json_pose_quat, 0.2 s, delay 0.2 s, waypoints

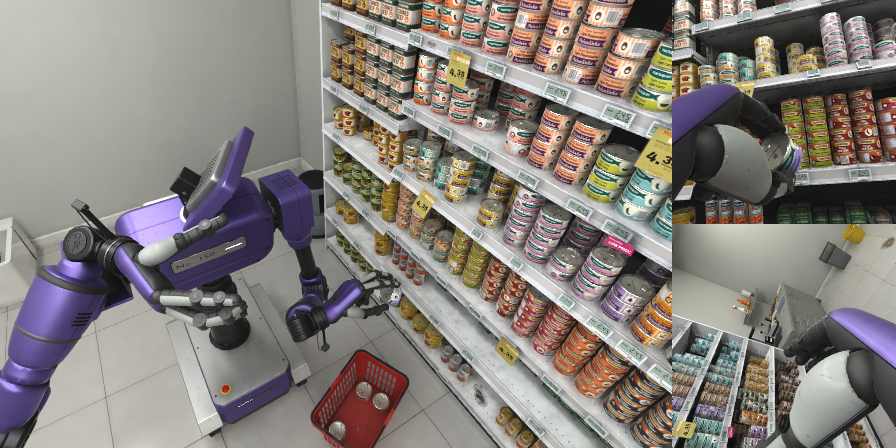R 629 -22 1385, 28 95 14, 93 -24 -27, 168, tips 26 -19 216, 37 182 218, 7 183 219, -22 184 213, -49 181 180. L 560 515 772, 35 82 -46, 32 -56 -76, 74, tips 21 -77 214, 38 -176 219, 5 -180 219, -16 -58 118, -35 -60 106. Camera 1220 -111 1968, -64 39 -66, 52 85 0
{"right": {"position": [0.629, -0.022, 1.385], "rotation": [0.530, -0.573, -0.315, -0.540], "gripper": 0.168, "thumb": [0.026, -0.019, 0.216], "index": [0.037, 0.182, 0.218], "middle": [0.007, 0.183, 0.219], "ring": [-0.022, 0.184, 0.213], "little": [-0.049, 0.181, 0.180]}, "left": {"position": [0.560, 0.515, 0.772], "rotation": [0.463, -0.851, -0.057, -0.239], "gripper": 0.074, "thumb": [0.021, -0.077, 0.214], "index": [0.038, -0.176, 0.219], "middle": [0.005, -0.180, 0.219], "ring": [-0.016, -0.058, 0.118], "little": [-0.035, -0.060, 0.106]}}

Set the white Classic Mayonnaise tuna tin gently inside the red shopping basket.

{"right": {"position": [0.629, -0.023, 1.385], "rotation": [0.530, -0.572, -0.315, -0.541], "thumb": [0.026, -0.018, 0.216]}, "left": {"position": [0.582, 0.486, 0.678], "rotation": [0.411, -0.874, 0.009, -0.258], "gripper": 0.060, "thumb": [0.023, -0.109, 0.200], "index": [0.037, -0.169, 0.219], "middle": [0.007, -0.155, 0.220], "ring": [-0.016, -0.057, 0.118], "little": [-0.033, -0.060, 0.107]}}
